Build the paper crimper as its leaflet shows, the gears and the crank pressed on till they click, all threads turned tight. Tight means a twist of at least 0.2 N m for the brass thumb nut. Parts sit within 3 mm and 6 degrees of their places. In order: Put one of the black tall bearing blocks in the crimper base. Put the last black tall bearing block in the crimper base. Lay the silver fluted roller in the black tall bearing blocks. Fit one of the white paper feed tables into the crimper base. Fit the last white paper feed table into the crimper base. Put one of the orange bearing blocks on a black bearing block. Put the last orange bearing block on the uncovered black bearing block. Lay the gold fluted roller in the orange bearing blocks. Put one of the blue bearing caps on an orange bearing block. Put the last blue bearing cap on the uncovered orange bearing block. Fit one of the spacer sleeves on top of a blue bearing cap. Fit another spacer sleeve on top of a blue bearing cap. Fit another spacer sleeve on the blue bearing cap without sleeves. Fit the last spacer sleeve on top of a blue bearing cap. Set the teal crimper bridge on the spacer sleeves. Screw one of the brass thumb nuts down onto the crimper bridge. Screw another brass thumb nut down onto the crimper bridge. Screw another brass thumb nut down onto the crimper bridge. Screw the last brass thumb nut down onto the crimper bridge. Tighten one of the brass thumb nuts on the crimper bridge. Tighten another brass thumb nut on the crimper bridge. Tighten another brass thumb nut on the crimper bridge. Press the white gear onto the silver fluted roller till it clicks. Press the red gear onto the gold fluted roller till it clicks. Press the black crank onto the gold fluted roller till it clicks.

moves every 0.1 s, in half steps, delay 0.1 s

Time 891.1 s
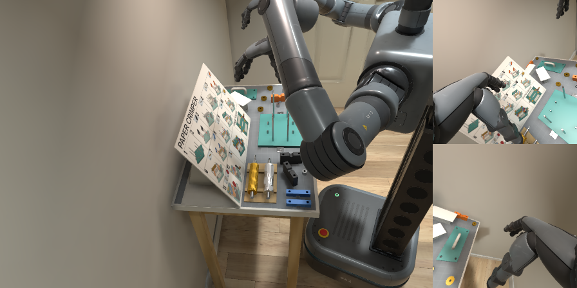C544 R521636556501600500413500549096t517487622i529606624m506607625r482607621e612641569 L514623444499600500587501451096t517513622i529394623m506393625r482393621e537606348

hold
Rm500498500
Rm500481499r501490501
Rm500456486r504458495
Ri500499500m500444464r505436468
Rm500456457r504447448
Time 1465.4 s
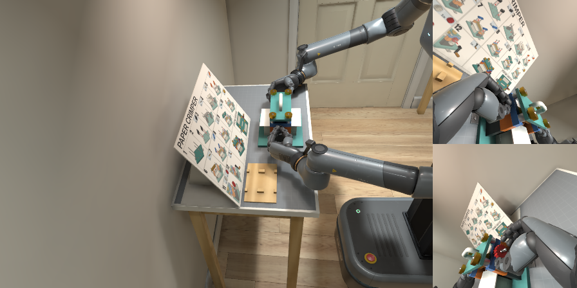C544 R535681494483500401403519517036t517520623i526573625m506573624r487540566e647639533 L527681445514501599598483486000t516459622i524448625m506449625r487459561e622653357

hold
hold
hold
Rt500505500i500496500m500495500 Li500502499
Lt500498500m500501499
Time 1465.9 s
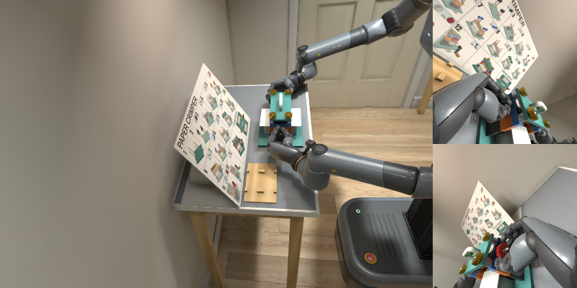C544 R535680492483500401403519517036t517520623i526573625m506573624r487540566e647639533 L527681445514501599598483486000t516460622i524448625m506449625r487459561e622653357

Ri500496500
Rt500499500i500496500m500495500
Ri500496500
Ri500496500m500495500 Lt500498499
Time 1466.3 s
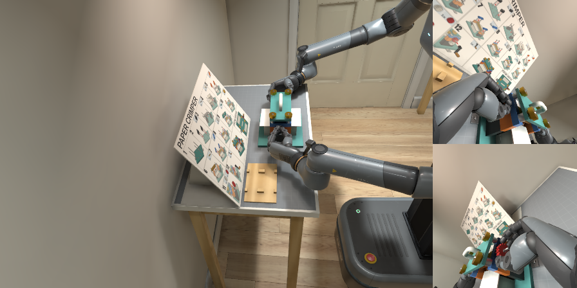C544 R535680492483500401403519517028t517523623i525568625m506568624r487540566e647639533 L527681445514501599598483486000t516459623i524448625m506449624r487459561e622653357

Ri500495500m500501500
Ri500495500m500501500
Ri500495500
Rt500503500i500499500m500498500 Lm500502500
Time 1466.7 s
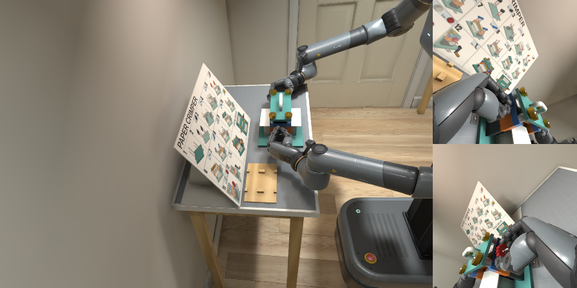C544 R535680493483500401403519517026t517522623i525563625m506566625r487540566e647639533 L527681445514501599598483486000t516459622i524448625m506449624r487459561e622653357

Rt500506499i500498499m500496499r500500498
Rt500505499i500499499m500497499r500500497 Li500502499m500502499
R502500500t500506499i500497499m500497499
R502502504t500506499i500496499m500496499r500500497 Li500502499m500501499
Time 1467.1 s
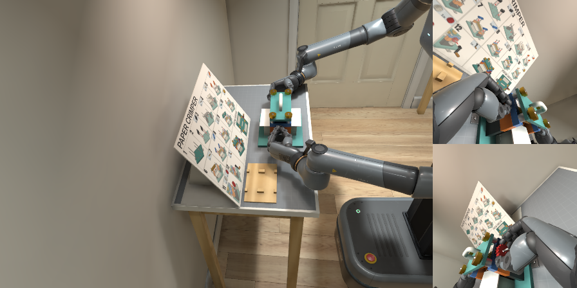C544 R535680493483500401403519517024t517523623i525563625m506565624r487540564e647639533 L527681445514501599598483486000t516459622i524449625m506450624r487459561e622653357

R503502508500500502500t500507499i500495499r500500497 Lt500497500
R503500510m500495499
R503500510t500508499i500494498r500500497
Rt501509499m500494498
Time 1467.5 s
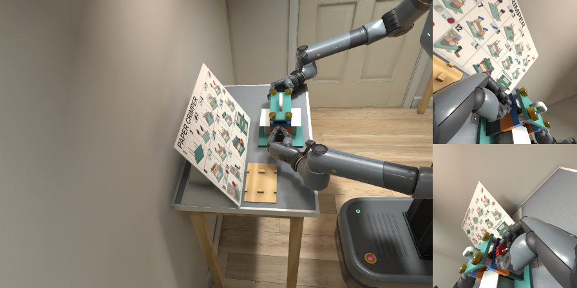C544 R535681493483500401403518517023t517524623i525564625m506565625r487541561e647639533 L527681445514501599598483486000t515459623i524448625m506450624r487459561e622653357

Rt501509498i499493498r500501497 Lt500498499
hold
Rr500501498 L502500502
Rt500504499i500497499m500497499r500500499
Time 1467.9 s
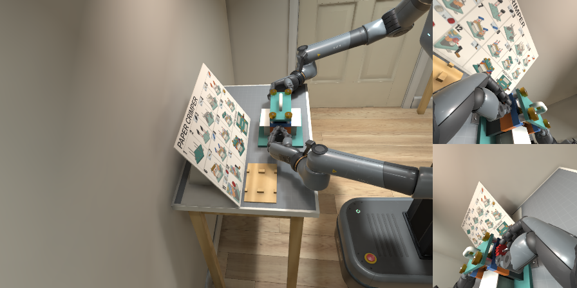C544 R535680493483500401403518517023t517525623i525563625m506565625r487541558e647639533 L527681445514501599598483486000t516459623i524448625m506449625r487459561e622653357

R503502510t500500501i500500499m500499500r500499501
R501502508t500499500i500501500m500501500
Rt500498500i500501500m500502500
Rt500498499i500502500m500503499
Rt500497500i500503500m500503500
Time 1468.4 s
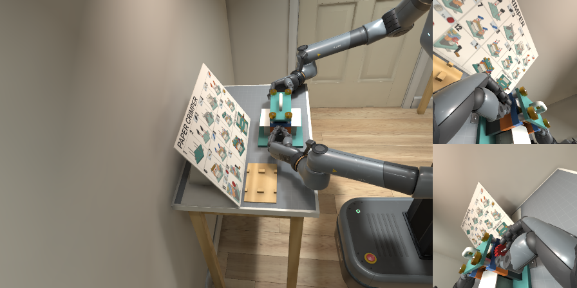C544 R535681494483500401403518517026t517523624i525565625m506566625r487541559e647639533 L527681445514501599598483486000t516459623i524448625m506449625r487459561e622654357

Rt500496500i501508500m500507500r500500503
Rt500498500r500500505 L500500498
Rr500499506
Rt500501500m500501499r500500505
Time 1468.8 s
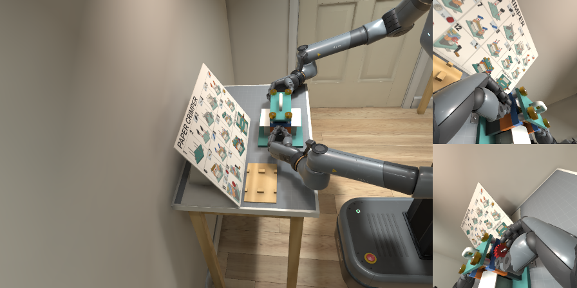C544 R535681494483500402403518517036t517520623i526573625m506573625r487540562e647639533 L527681445514501599598483486000t516459623i524448625m506449625r487459561e622654357

R501500508
R505498528
R506500540r500500501
R506500540
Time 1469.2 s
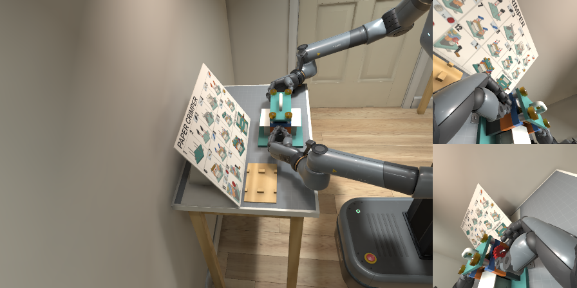C544 R536681497483500401403518517036t517520623i526573625m506573624r487540566e647639533 L527681445514501599598483486000t516459623i524448625m506449625r487459561e622654357

R505500530
hold
hold
hold
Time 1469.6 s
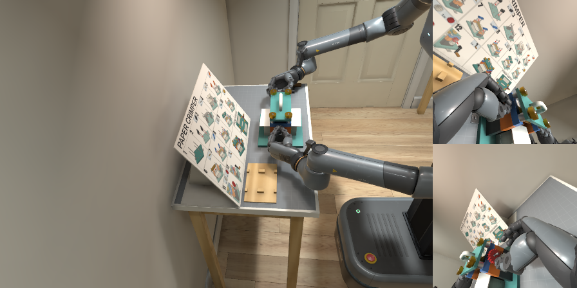C544 R537681503483500401403518517036t517520623i526573625m506573624r487540567e647638534 L527681445514501599598483486000t516459623i524448625m506449625r487459561e622654357

hold
hold
Re503510490
R500498500e509524473
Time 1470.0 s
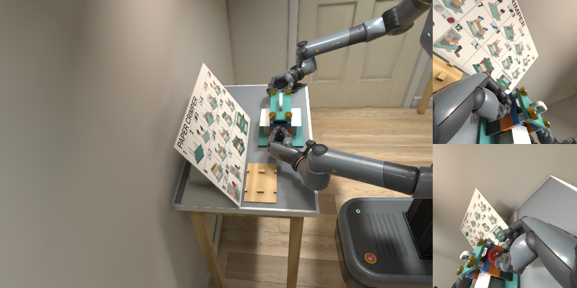C544 R537681503483500401403518517036t517520623i526573625m506573624r487540567e647638534 L527681445514501599598483486000t516459623i524448625m506449625r487459561e622654357

R500498500e510532461
Re507532455 L500498500
Re503530453
hold
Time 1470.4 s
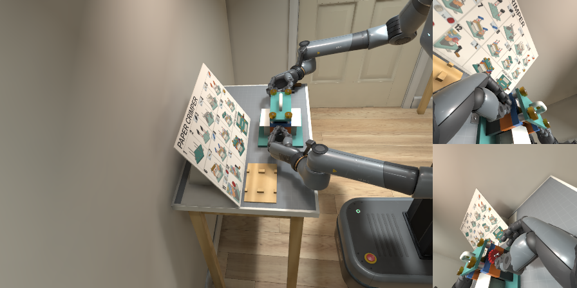C544 R537681503483500401403518517036t517520623i526573625m506573624r487540567e649645524 L527681445514501599598483486000t516459623i524448625m506449625r487459561e622653357

hold
hold
R499504512510510497500
R501508524521520494500
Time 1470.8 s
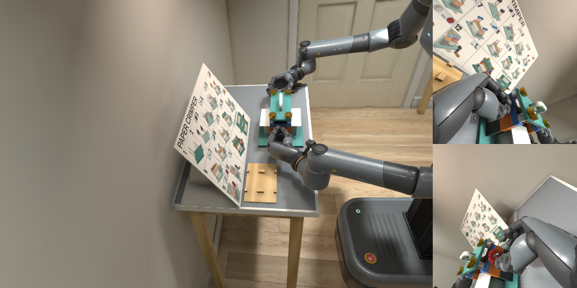C544 R537681503482501402403518518036t517520623i526573625m506573624r487540567e649646523 L527681445514501599598483486000t516459623i524448625m506449625r487459561e622653357

R502510534531528490500e552484514
R500510538537534488500e553474524
R500508534533532488500e542464538
R499506528527526489500e529458545
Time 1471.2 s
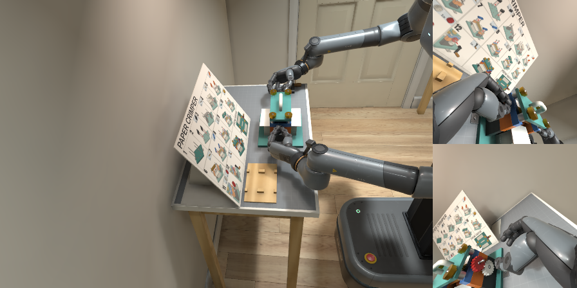C544 R536684511463526411411518542036t517521623i526573625m506573624r487540567e658642527 L527681445514501599598483486000t516459623i524448625m506449625r487459561e622653357

R499508526523522489500e520464536
R500504522521522490500e522498496
R502502520521522488500e524538443
R502502522521522488500e518558413
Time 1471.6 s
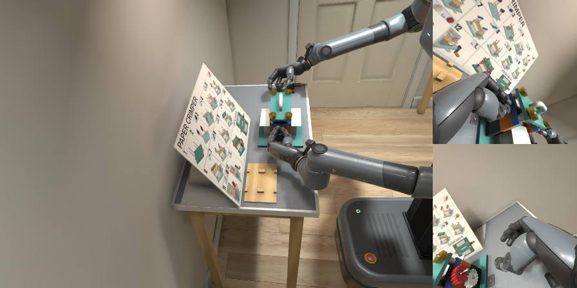C544 R536686517451546426422516561036t517521623i526573625m506573624r487540567e665639529 L527681445514501599598483486000t516459623i524448625m506449625r487459561e622653357

R505506530524526483500e509558402
R510510535528532477500e499554398
R514512539529538471500e489544403
R520510538529538469500e482534413
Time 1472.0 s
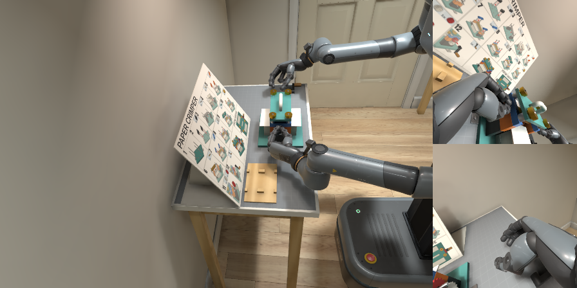C544 R537688524447563444437514576036t517521623i526573625m506573624r487540567e666648514 L527681445514501599598483486000t516459623i524448625m506449625r487459561e622653357

R528508535526538467500e478526432
R533508528524538463500e479516458
R535508524522538461500e478508484
R537506522520536462500e473506495
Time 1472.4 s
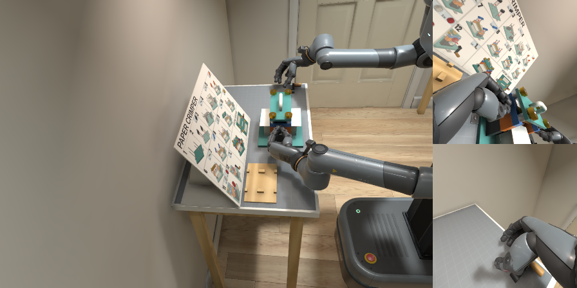C544 R544690532455586476467509594036t517521623i526573625m506573624r487540567e662654499 L527681445514501599598483486000t516459623i524448625m506449625r487459561e622653357

R538506518516536460500e466506504
R540506516513536458500e459504513
R540506514511536456500e453502515
R542504513507536457500e446504506
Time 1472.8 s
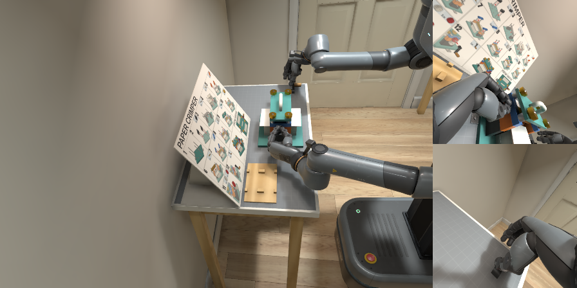C544 R553691537478597495495504600036t517521623i526573625m506573624r487540567e654654501 L527681445514501599598483486000t516459623i524448625m506449625r487459561e622653357

R537504510506532461500e450504500
R529504507503524470500
R519502504500516480500
hold
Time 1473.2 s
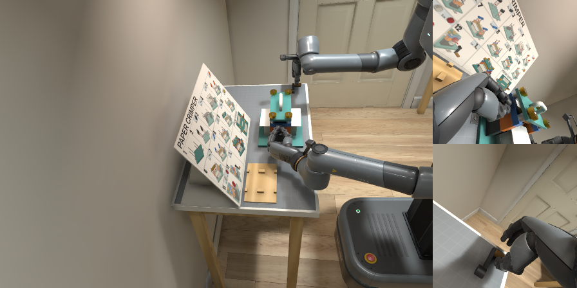C544 R560691539497600500513500599036t517521623i526573625m506573624r487540567e647655501 L527681445514501599598483486000t516459623i524448625m506449625r487459561e622653357

hold
hold
R500516498i500499500
R500532498t501512498i500494499m500495499r500500499
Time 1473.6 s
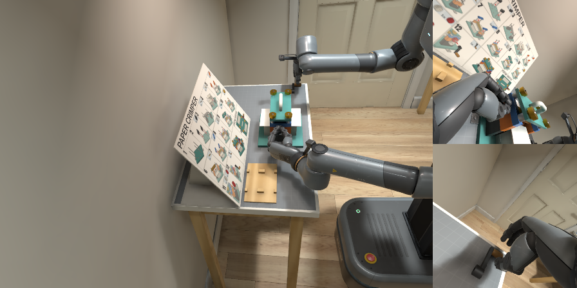C544 R561692539500600500515500599036t517521623i526573625m506573624r487540567e645655500 L527681445514501599598483486000t516459623i524448625m506449625r487459561e622653357

R500536498t500502500i500497500m500498500r500500501
R500528498t500509498i500495499m500496499r500500499
R502516500t502521494i499488497m500489497r500500498
Rt500503500i500498500m500498500r500500499
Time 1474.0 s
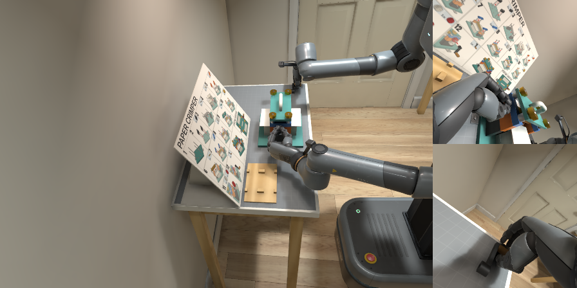C544 R561698538500600499515500599019t517531622i525566624m506568623r487540566e646655500 L527681445514501599598483486000t516459623i524448625m506449625r487459561e622653357

Rt499492502i500504501m500502501r500500501
Rt499486503i501507501m500506502
Ri500504501
Rt500497500m500501500
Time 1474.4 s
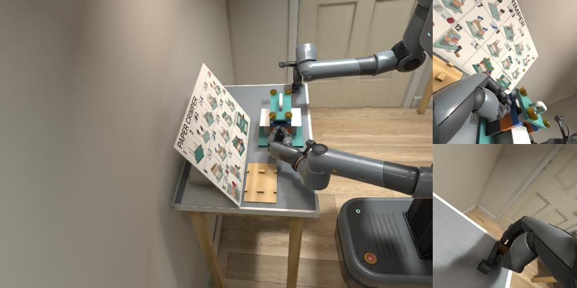C544 R561698538500600500515501599029t517525623i526570624m506570624r487540566e646655500 L527681445514501599598483486000t516459623i524448625m506449625r487459561e622653357

R500500500t500504500i500498500m500498500
Rt500507500i499494500m500495500
Rt500505500i500496500
Rt500505500i500499500m500495500
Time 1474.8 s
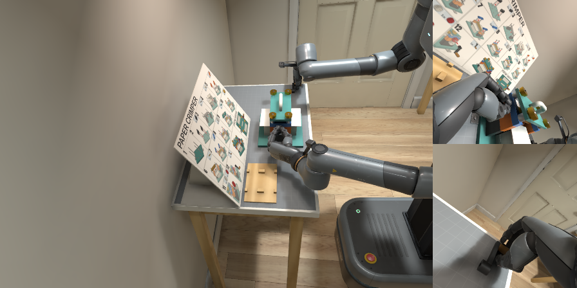C544 R561698539500600500515500599023t517528624i526569625m506567624r487540567e646655500 L527681445514501599598483486000t516459623i524448625m506449625r487459561e622653357

Rt500504500i500500499m500495500
R500500498500500498500t500504500m500495500
Rt500504500m500495500
Rt500504500m500498500
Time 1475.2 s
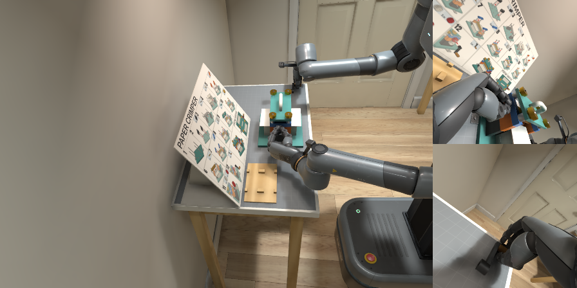C544 R561698538501600500515500599018t517531624i526569625m506562625r487540567e646655500 L527681445514501599598483486000t516459623i524448625m506449625r487459561e622653357

Rt500508497i500496499m500497498r500500499
Rt501517494i499491498m500492496r500500497
Rt502524490i499488497m500488494
R500484500t502521491m500487494r500500497
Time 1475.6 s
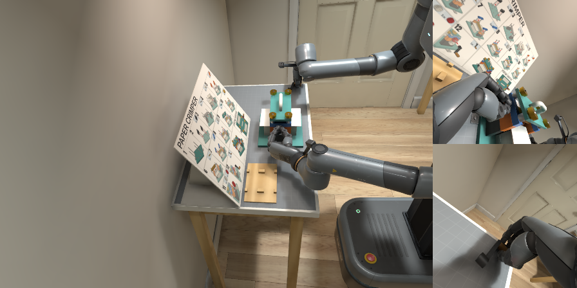C544 R561698538501600500515500599011t518536623i525566624m506562624r487540565e646655500 L527681445514501599598483486000t516459623i524448625m506449625r487459561e622653357

R500468500i499490498m500486494r500500497
R500474500t502520492r500500497
Ri499490497r500500497
Rr500500497
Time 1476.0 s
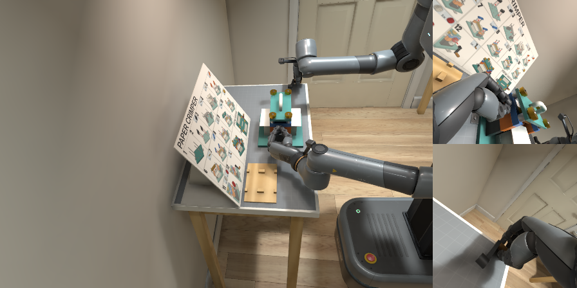C544 R561694538501600500515500599010t517536622i525565624m506561624r487540561e645655500 L527681445514501599598483486000t516459623i524448625m506449625r487459561e622653357

hold
Rr500501498e501498508
R498498500e506492536
Re509482565
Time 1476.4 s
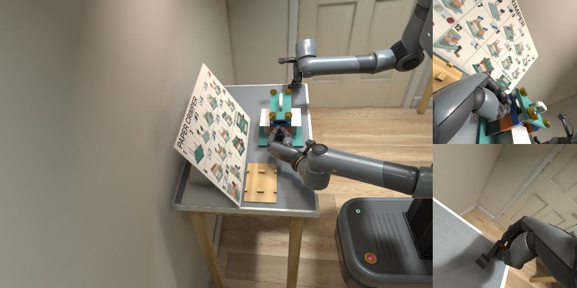C544 R560694538501600500515500599010t517536623i525564624m506561624r487541558e646655503 L527681445514501599598483486000t516459623i524448625m506449625r487459561e622653357

R500500500r500501498e509474578
Re505470578
Re501464578
R500500498e496460575
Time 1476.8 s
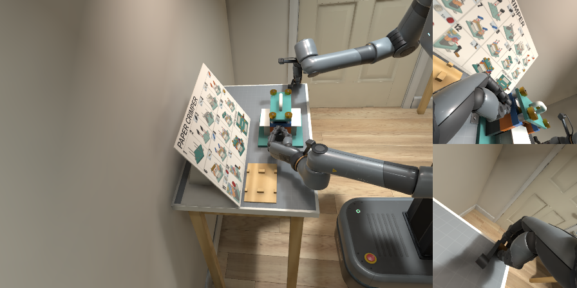C544 R560694538500600500515500599010t517536623i525564624m506561624r487542557e647650516 L527681445514501599598483486000t516459623i524448625m506449625r487459561e622653357

Re494454571
Re489450568
Re485446566
Re481444561
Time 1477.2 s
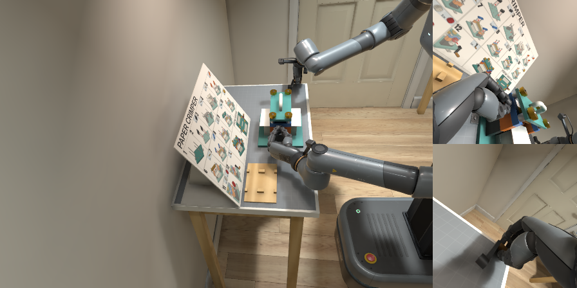C544 R560694538500600500515500599010t517536623i525564624m506561624r487542556e644638535 L527681445514501599598483486000t516459623i524448625m506449625r487459561e622653357

R500500500e480444553
Re486462534
R502500500
hold
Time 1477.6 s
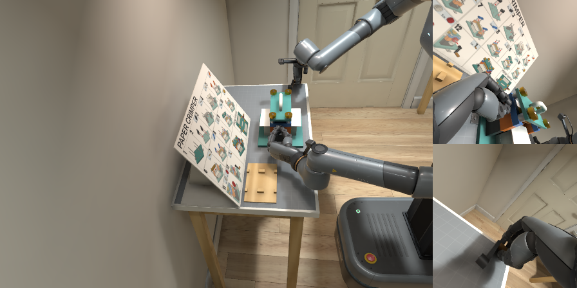C544 R560694539500600500516500599010t517536623i525564624m506561624r487542556e641630542 L527681445514501599598483486000t516459623i524448625m506449625r487459561e622653357

hold
hold
R481490492500480500500
R462482486500460500500
R452476481500448500500
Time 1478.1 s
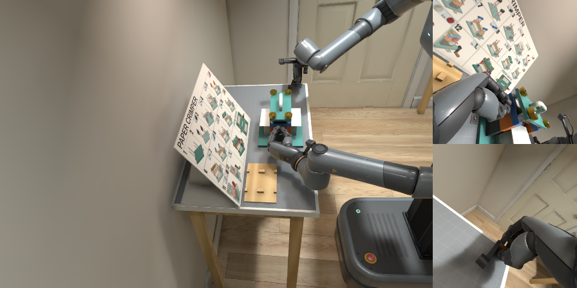C544 R558693537500600500506500600010t517536623i525564624m506561624r487542556e640628543 L527681445514501599598483486000t516459623i524448625m506449625r487459561e622653357

R447474478500442500500
R447474474500440502500e486466522
R449474472498442502500t501520492r500501500
R450476471498442500500
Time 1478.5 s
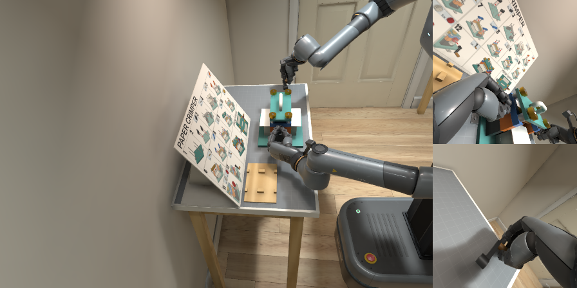C544 R548688533501600500469500595010t517536623i525564624m506561624r487542556e637623546 L527681445514501599598483486000t516459623i524448625m506449625r487459561e622653357

R450478469500440500500
R450476465500440502500
R454478463498442502500
R455480459498442502500e481474510
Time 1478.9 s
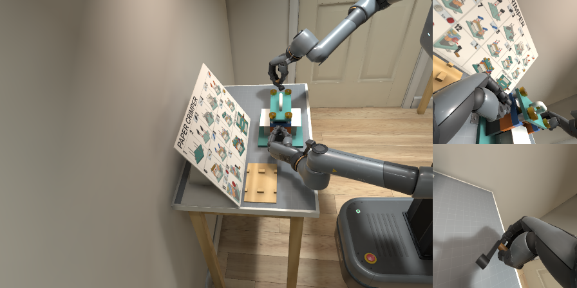C544 R536683525501600500427500568010t517536622i525564624m506561624r486543556e633617549 L527681445514501599598483486000t516459623i524448625m506449625r487459561e622653357

R459482454498442500500
R464484452498442500500
R472490449498444502500
R482494450500460502500
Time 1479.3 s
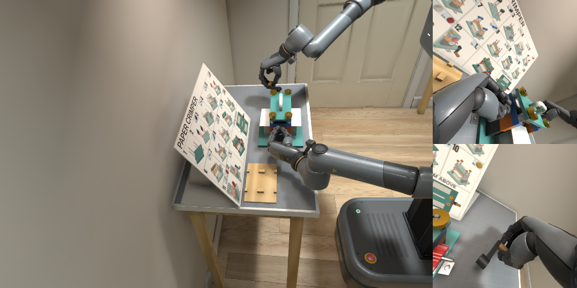C544 R528679517501600500407501536010t517536622i525564624m506561624r486543556e629613550 L527681445514501599598483486000t516459623i524448625m506449625r487459561e622654357

R491496457500478500500
R497500472498490500500
hold
hold
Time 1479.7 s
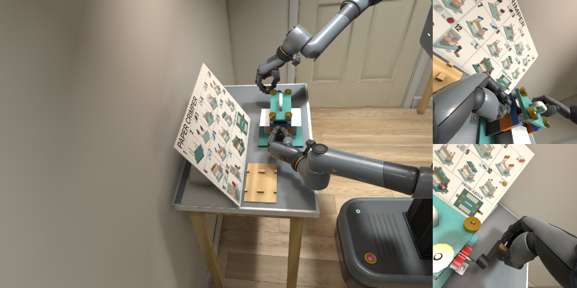C544 R525679508500600500401500516010t517536622i525564624m506561624r486543556e626613550 L527681445514501599598483486000t516459623i524448625m506449625r487459561e622654357

hold
hold
hold
R498500500500496502500
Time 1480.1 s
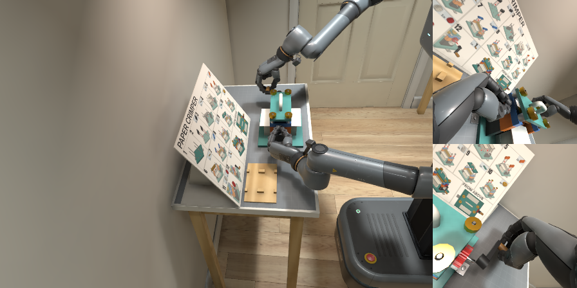C544 R525679508500600499401500516010t517536622i525564624m506561624r486543556e627614550 L527681445514501599598483486000t516459623i524448625m506449625r487459561e622654357

R498498498498490504500
R498498498497486506500
R498500498497484508500t501519493m500486493
R498500498497486508500
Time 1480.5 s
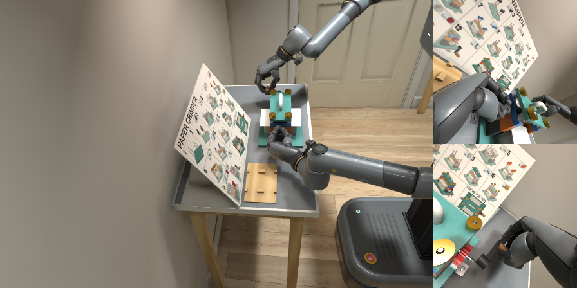C544 R525679508497600498400497508010t517536622i525564624m506561624r486543556e628613550 L527681445514501599598483486000t516459623i524448625m506449625r487459561e622654357

R500500498497490506500
hold
R500500500
hold
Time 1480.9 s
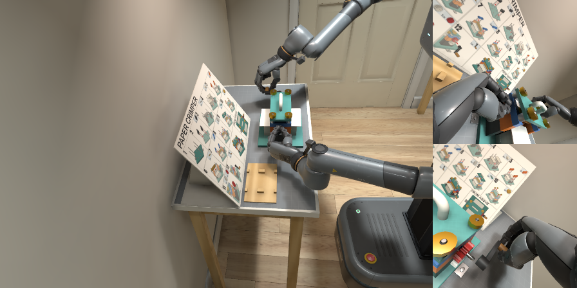C544 R524679507493600496400493502011t517535623i525564624m506561624r486543556e630612551 L527681445514501599598483486000t516459623i524448625m506449625r487459561e622654357

hold
R499500494
R497498490500498500500
R497498488
R499500490
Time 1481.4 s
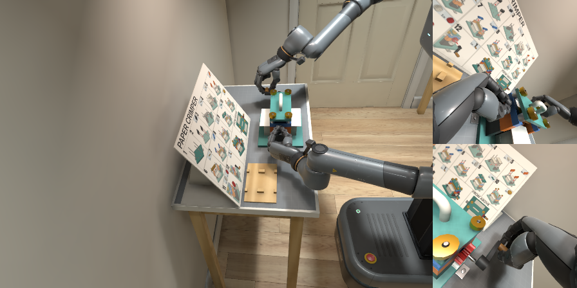C544 R524678506493600496400493501011t517535623i525564624m506561624r486543556e629612551 L527681445514501599598483486000t516459623i524448625m506449625r487459561e622654357

R501500490
R499500490
R499500492
Rt503521492i500493498
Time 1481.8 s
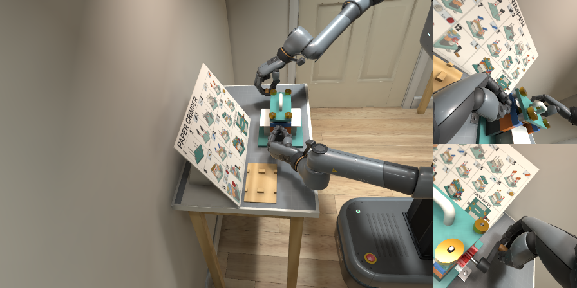C544 R524679504493600496400493501010t515535623i525563623m506561624r486543556e628614550 L527681445514501599598483486000t516459623i524448625m506449624r487459561e622654357

hold
hold
R503498508
R504498516
R502500514
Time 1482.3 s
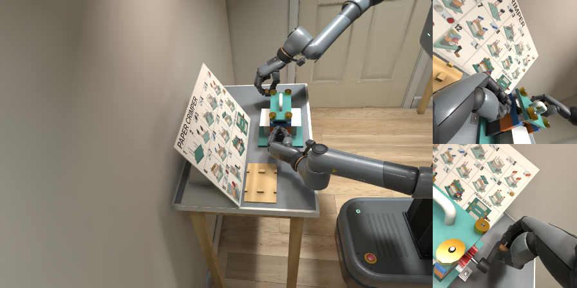C544 R524678505493600496400493501010t516535623i525563623m506561624r486543556e629613551 L527681445514501599598483486000t516459623i524448625m506449624r487459561e622654357

R501500506e500494502
Re498494502
hold
R500500500500502500500
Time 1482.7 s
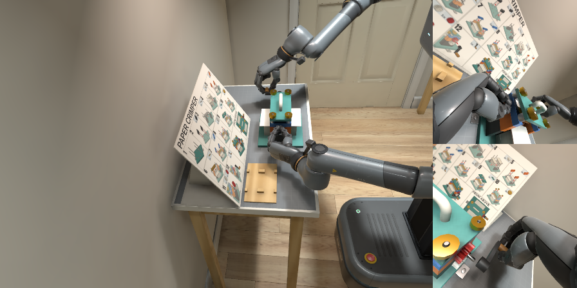C544 R524679506493600496400493501010t516535623i525563623m506561624r486543556e629612551 L527681445514501599598483486000t516459623i524448625m506449624r487459561e622653357

R498500500498506498500t504521492
R496502500498510498500
R496500496498508498500
R499500490
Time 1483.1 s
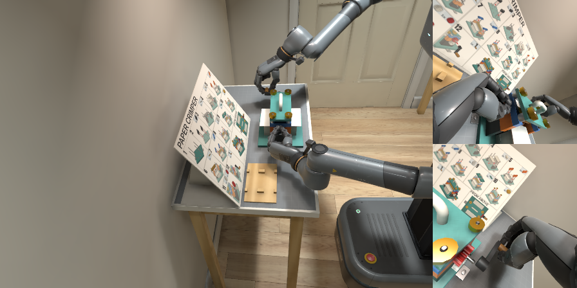C544 R524679506494600495400494505010t517535623i525563624m506561624r486543556e628613550 L527681445514501599598483486000t516459623i524448625m506449624r487459561e622654357

R498500486
R498500486
hold
hold
